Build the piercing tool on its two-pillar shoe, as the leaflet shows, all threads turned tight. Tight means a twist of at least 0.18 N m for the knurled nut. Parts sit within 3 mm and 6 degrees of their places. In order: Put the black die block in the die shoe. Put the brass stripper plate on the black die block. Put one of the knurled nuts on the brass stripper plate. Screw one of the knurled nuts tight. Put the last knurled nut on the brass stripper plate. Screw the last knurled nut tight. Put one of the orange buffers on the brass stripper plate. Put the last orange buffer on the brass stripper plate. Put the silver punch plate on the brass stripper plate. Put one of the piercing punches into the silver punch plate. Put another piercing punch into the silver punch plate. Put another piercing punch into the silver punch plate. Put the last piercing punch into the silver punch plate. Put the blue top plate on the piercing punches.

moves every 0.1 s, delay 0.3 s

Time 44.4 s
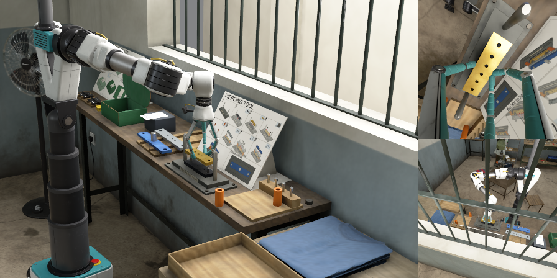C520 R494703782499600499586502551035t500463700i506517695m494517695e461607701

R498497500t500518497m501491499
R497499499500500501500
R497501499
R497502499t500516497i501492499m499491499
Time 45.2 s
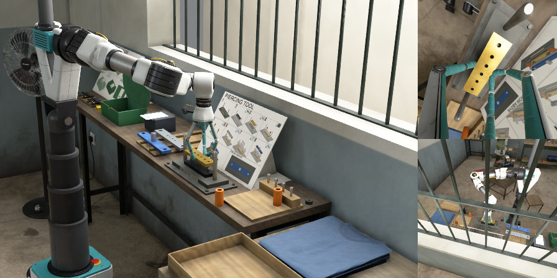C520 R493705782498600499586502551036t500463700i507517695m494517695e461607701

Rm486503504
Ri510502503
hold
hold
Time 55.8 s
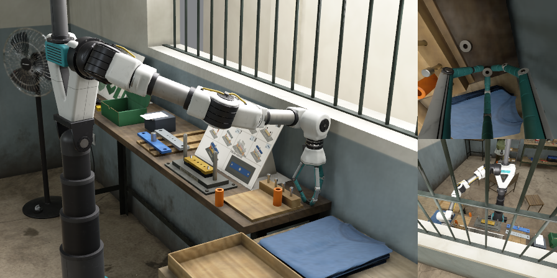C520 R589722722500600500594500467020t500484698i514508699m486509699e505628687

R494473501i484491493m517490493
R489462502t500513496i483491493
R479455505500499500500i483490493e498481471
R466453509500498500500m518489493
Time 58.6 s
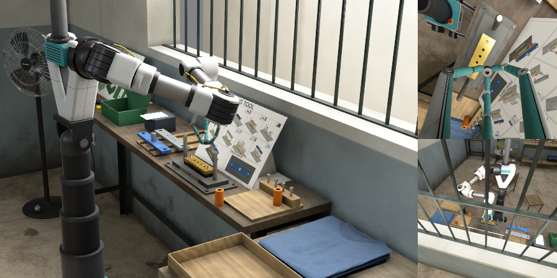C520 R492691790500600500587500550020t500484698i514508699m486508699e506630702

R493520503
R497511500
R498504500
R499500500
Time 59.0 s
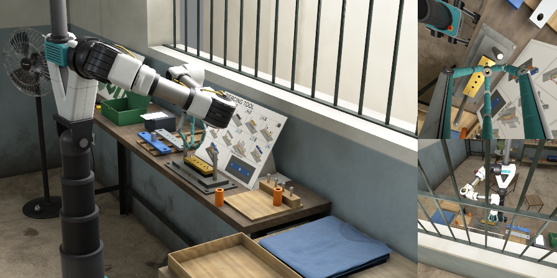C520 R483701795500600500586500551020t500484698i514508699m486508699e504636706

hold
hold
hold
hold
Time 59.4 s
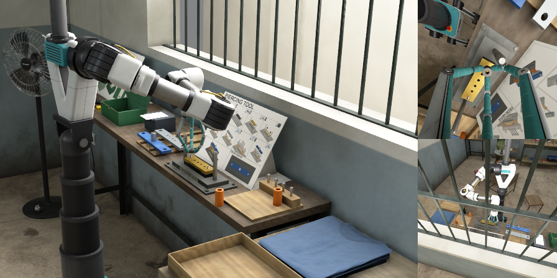C520 R483703795500600501586500551020t500484698i514508699m486508699e503636706

hold
hold
R499499500
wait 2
R498500500
R498502500
R497504500
R497505500
R497506500
R498506499
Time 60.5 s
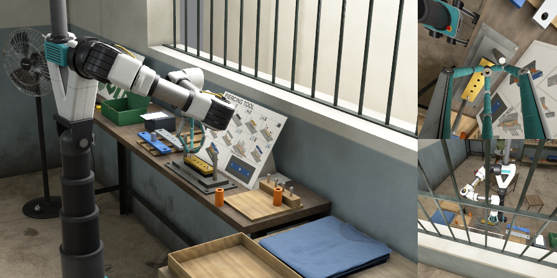C520 R483703795500600501586500551020t500484698i514508699m486508699e503637705

R499506499
R499506500
R499506500
R499505500
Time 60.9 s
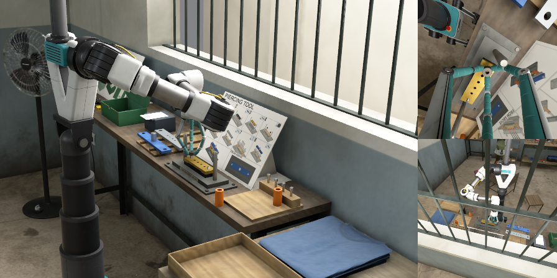C520 R483706795500600501586500551020t500484698i514508699m486508699e503638705

R499504500
R499499500
hold
hold
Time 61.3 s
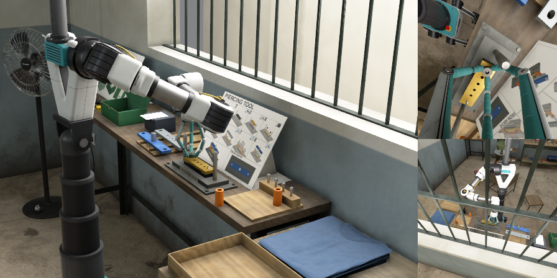C520 R483708795500600501586500551020t500484698i514508699m486508699e502638705

hold
hold
hold
R499499499499519500500
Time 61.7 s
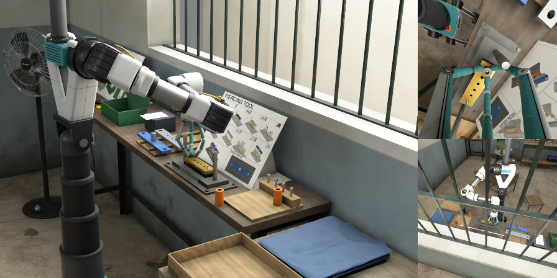C520 R483707795500600501586500551020t500484698i514508699m486508699e502638705

R499499499499538500500
R499499500499553500500
R499499500500558499500
R499499500500559499500t500514496i479491492m518487491e492515498
R499499500500556499500
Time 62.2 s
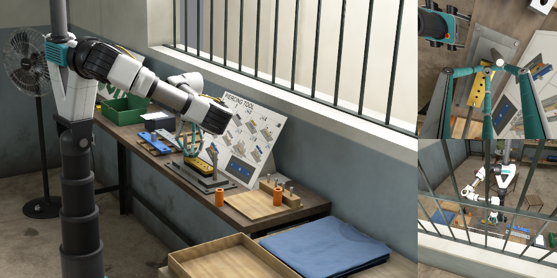C520 R483707795500600500598500519020t500484699i515507699m487509699e501641705

R499499500500540500500
R499499500500522500500
hold
hold
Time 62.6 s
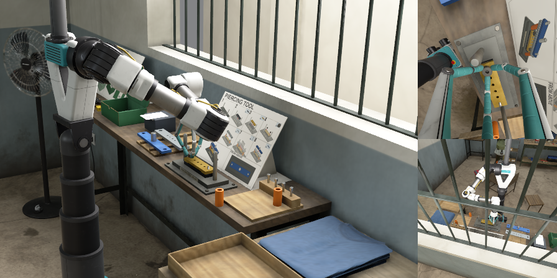C520 R483707795500600500590500457020t500483699i514507699m486508699e498646705

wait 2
Rt500508498i490495497m509494497
Rt500499500i500500501m500500501
Ri501500500m499500500
Rt500499500i501501500m499501500
Rt500499500i501501499m499501499
Rt500498500i502502500m498501500
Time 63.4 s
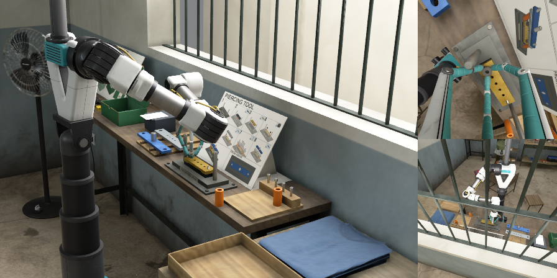C520 R483707795500600500587500451024t500481699i516508699m484509699e498647705

Rt500491500i508505500m492504500
Rt500486500i512508500m487507500
Rt500487500i512508500m487508500
Ri508505500
Rt500497500
hold
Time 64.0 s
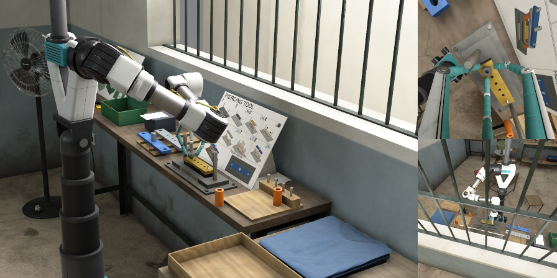C520 R483707795500600500587500451048t500469699i526515699m474514699e498647705

hold
hold
R499499500499489500500
R499499500499471500500
R499499501499454500500
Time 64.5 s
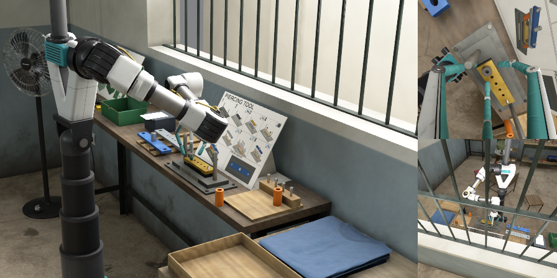C520 R483707795500600500587500451059t500464699i531518699m469518699e498647705

R498499500500445500500e510482498
R498499500500442500500
R498499500500441500500
R504498498500451500500
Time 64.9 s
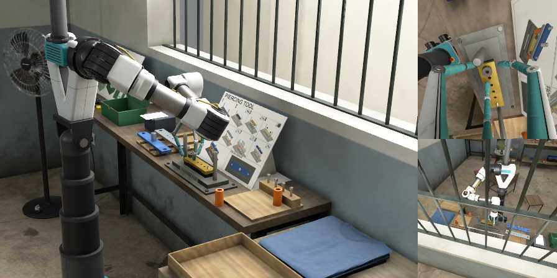C520 R483708795500600499600500492059t500464699i531518699m469518699e500643706

R513497494500469500500
R521497493
R524497498
R517498506
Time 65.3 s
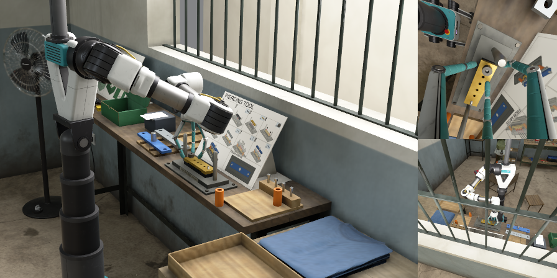C520 R484707794501600499587500549059t500464699i531518699m469518699e502638705

R506499512
R497499518
R493499523
R494498527
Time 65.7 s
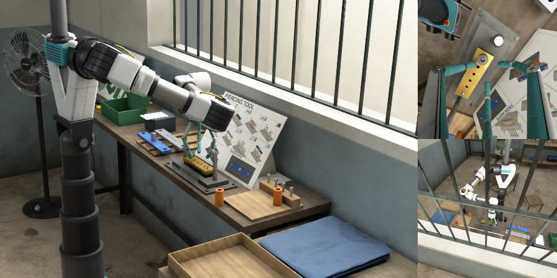C520 R491707795500600499586500552059t500464699i531518699m469518699e503637705

R496498530t500507500
R502498524t500514499
R508498512t500518498
R509499496t500513498
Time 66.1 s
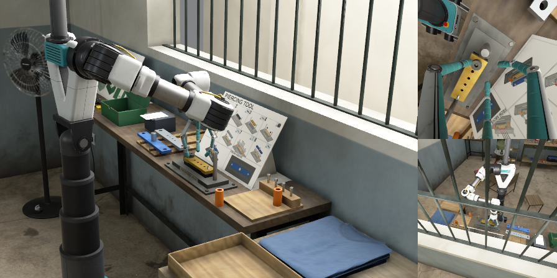C520 R489707802500600499585501552068t500451700i531518699m469518699e502638712

R507499484t500499500e505494481
R505499476t500495501
R503500472
R499501474t500490502
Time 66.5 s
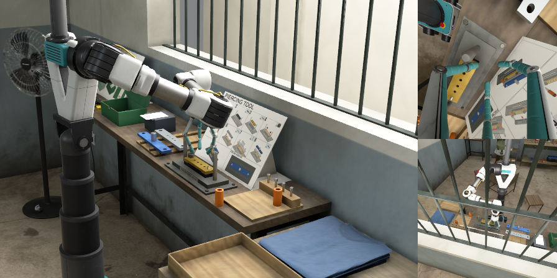C520 R492707804501600500586500551055t500471698i531518699m469518699e502637713

R494502479t500488502
R490501491t500489501
R490499504t500499500
R490499516t500503500
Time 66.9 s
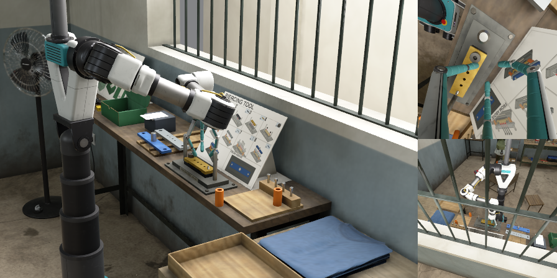C520 R493707795501600500586500551060t500463700i531518699m469518699e504636704

R491499524
R494499527
R498498529t500509499
R504498522t500515498
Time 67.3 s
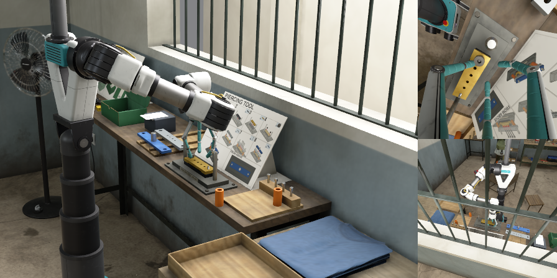C520 R490707797500600499586500552064t500456700i531518699m469518699e503637708

R508498510t500517498
R508499495
R507499484t500499500
R506499477t500495501
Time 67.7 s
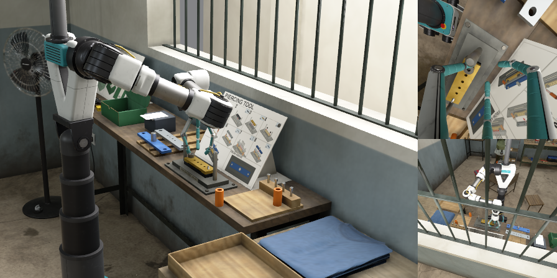C520 R490707805501600499586500552057t500467699i531518699m469518699e502637715

R504500472
R499501473t500489502
R493501479t500487502
R490501492t500489501
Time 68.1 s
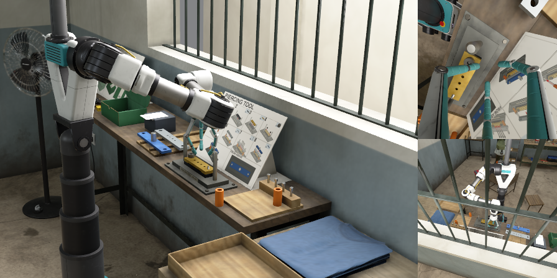C520 R493707800501600500586499551053t500473698i531518699m469518699e503636708

R490499505t500499500
R490499515t500503500
R491499523t500504500
R494499526
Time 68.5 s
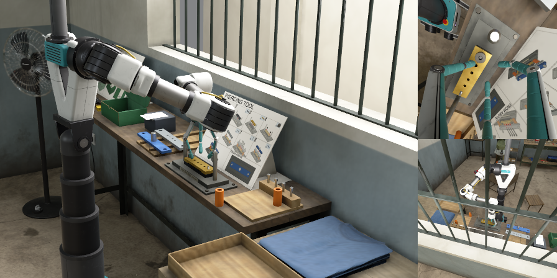C520 R491707795501600500586500551062t500459700i531518699m469518699e503637704

R498498529t500509499e499498523
R504498522t500514498
R509498511t500516498
R509499496t500509498
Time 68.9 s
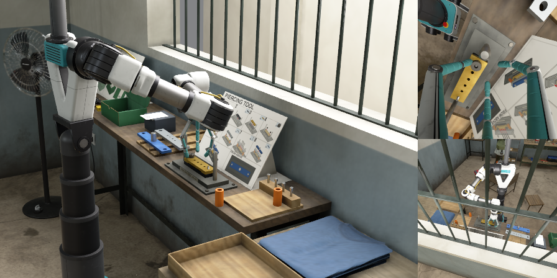C520 R488708802500600499585500552066t500453701i531518699m469518699e502638712

R507499484t500499500
R505499477t500496501
R503500472t500493502
R499501473t500490502
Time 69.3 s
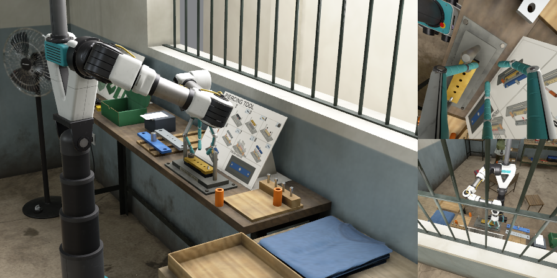C520 R492707804501600500586500551055t500470698i531518699m469518699e503637713

R494502479t500487502
R492501488t500489502
Rt500499500
Rt500503500
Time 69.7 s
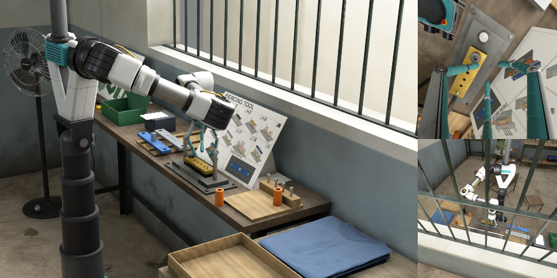C520 R493707795501600500586500551060t500463700i531518699m469518699e503636704

hold
hold
hold
R495499506
